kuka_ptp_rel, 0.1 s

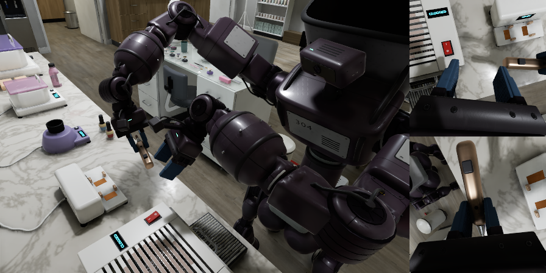R joints -15 135 32 95 -30 63 -60, 676 -327 163, -11 40 -91, 93 -27 -23, 22. L joints 121 27 -67 97 -127 87 72, 692 -173 199, 57 -23 -79, -37 -93 0, 58. Torso joints 97. Camera 949 224 612, -58 -59 -57, -74 67 5

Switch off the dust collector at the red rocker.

R: PTP_REL {A1 -2.69, A2 1.19, A3 1.20, A4 -3.65, A5 0.13, A6 -0.47, A7 -4.91}
R: GRIP(0.2)
L: PTP_REL {A1 -1.31, A2 1.30, A3 0.12, A4 -1.18, A5 1.61, A6 -1.16, A7 -2.76}
L: GRIP(18.4)
